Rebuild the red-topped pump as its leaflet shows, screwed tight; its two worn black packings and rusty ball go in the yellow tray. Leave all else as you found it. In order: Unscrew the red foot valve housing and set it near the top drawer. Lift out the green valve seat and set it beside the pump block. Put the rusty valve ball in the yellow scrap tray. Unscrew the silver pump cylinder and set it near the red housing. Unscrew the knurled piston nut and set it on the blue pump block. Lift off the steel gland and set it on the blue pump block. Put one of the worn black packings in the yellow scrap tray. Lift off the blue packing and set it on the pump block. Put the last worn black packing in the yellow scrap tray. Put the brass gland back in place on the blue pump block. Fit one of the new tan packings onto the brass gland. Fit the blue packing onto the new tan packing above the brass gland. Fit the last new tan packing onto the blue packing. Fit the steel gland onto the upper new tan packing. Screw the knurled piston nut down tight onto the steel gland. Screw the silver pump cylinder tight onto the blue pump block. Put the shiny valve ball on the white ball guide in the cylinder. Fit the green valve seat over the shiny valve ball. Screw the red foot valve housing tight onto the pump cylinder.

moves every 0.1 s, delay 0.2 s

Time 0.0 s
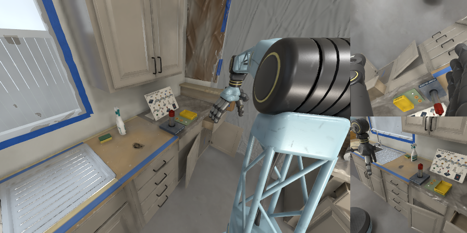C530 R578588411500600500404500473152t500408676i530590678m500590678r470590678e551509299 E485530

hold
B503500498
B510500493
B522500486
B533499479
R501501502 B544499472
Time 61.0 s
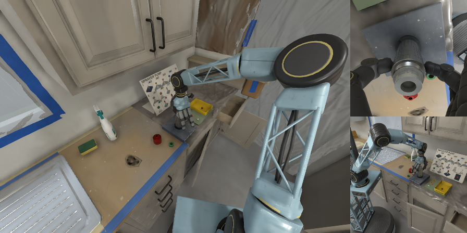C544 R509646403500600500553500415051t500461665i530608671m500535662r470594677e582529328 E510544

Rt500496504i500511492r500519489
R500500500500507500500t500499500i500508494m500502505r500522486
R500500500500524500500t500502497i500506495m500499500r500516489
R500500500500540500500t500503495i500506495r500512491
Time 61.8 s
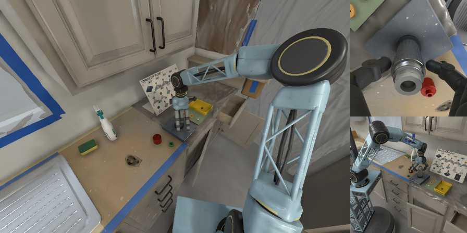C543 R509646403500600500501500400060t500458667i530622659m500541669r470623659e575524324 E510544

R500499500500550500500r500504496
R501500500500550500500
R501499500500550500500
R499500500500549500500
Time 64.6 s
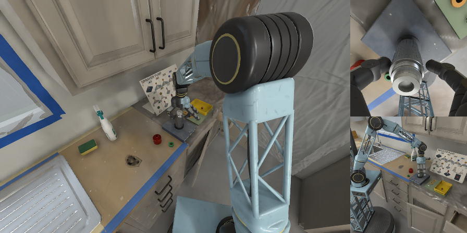C544 R509646403500600500600500493060t500457667i530625657m500541669r470622660e533516308 E510544

R500500500500548500500
R500500500500548500500t500502497m500497497r500503497
R500500500500547499500t500505492m500495492
R500500500500542499500m500495493
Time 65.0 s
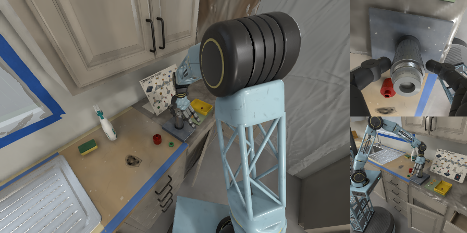C544 R509646403500600500574500432060t500457667i530625657m500541669r470622660e528516306 E510544

R500500500500527500500t500503495m500496495
Rm500500501
Rt500504503i500498501m500491498r500503497
Rt500513502i500494505m500477491r500499500
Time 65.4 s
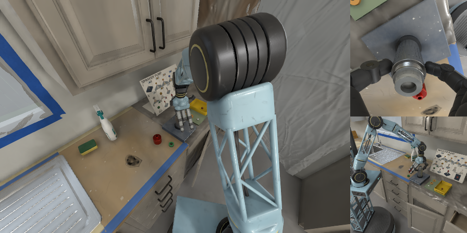C543 R509646403500600500533500406050t500462659i530625657m500535661r470621660e524517305 E510544

Rt500522498i500493506m500465482r500496503
R500500500500488500500t500524495i500492506m500464480r500494505
R500500500500471500500t500523491i500492506m500464477r500495503
R500500499499457499500t500523489i500492506r500497502
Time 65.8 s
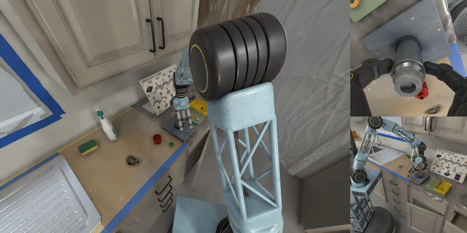C543 R509646403500600500534500406045t500465662i530619662m500533662r470614666e525517305 E510544

R500500499499453499500i500492505m500464478r500497502
R501499499499452500500i500492505r500493504
R501499499499452500500i500492505r500494504
R501499499499451500500i500492505r500495503
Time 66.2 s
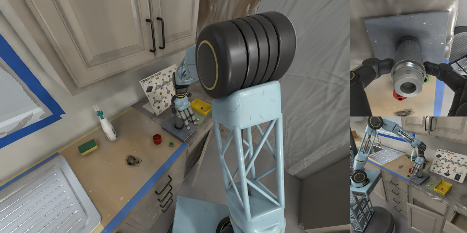C544 R509646403500600500579500439045t500465661i530608669m500533661r470610669e530516306 E510544

R501499499500451500500i500492504m500465479r500496502
R501499499500451500500
R501498499500452499500i500496502r500497501
R502498499500452499500i500497501m500465480r500497502
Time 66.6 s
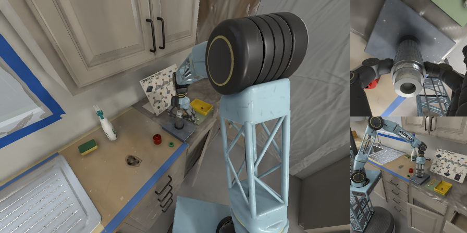C544 R509646403499600500600501502045t500464661i530599675m500533661r470602673e535516308 E510544

R502498499500452500500i500497501r500496502
R502498499500452500500
R502498499501452500500
R503498499501452500500
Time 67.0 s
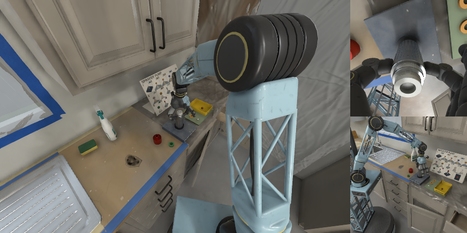C544 R509646403500600499577500563045t500464661i530595676m500533661r470598675e539516310 E510544

R503498499500451500500r500499500
R503498500500451500500
R503498500501452500500r500498500
R503498500501452501500
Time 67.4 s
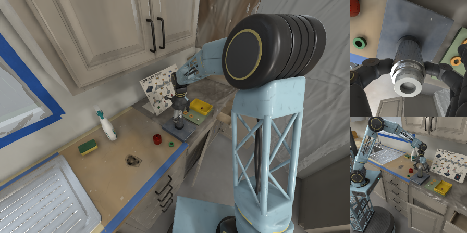C544 R508646403501600499521501598045t500465661i530594676m500533661r470596676e544516312 E510544

R503498500500452501500e518501504
R503498501500452501500
R503498501501452501500
R503498501501451501500
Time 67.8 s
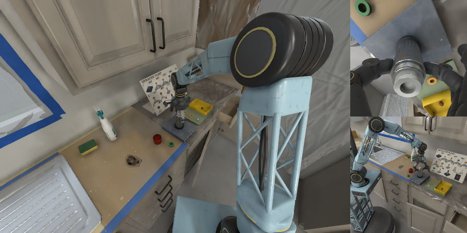C544 R508646403500600499456501590045t500465661i530594676m500533661r470595676e550517314 E510544

R503498501501450501500
R503498502500450500500
R502498502500450501500
R502498502500450501500
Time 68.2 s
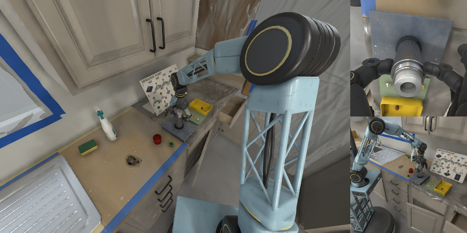C544 R508646403501600500409501542045t500465661i530594676m500533661r470595676e555518316 E510544

R502497502501450501500
R501497502500450501500
R501497502500450501500
R501498502500450501500
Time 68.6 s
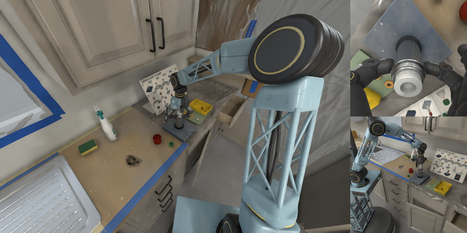C543 R509646403501600500403501475045t500465661i530594676m500533661r470595676e561519318 E510544

R501497501500450501500
R501497501499450501500
R500497501499450501500
R500497501500449501500
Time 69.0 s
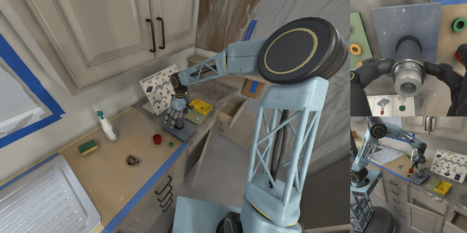C544 R509646403501600500442501419045t500465661i530594676m500533661r470595676e569522321 E510544

R500497501500448501500
R500497500499449501500t500515494m500477490e526514512
R500497500499451500500t500503499m500495499
R500497500499459500500t500500501m500499500
